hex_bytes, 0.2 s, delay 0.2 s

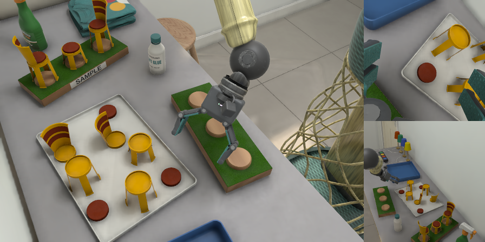R 40 660 471, -48 73 -49, -84 -21 50, 112. Base. Camera 797, 0 77 64, 100 0 0

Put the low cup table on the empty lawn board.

7FA9907D27997A193F002800800800
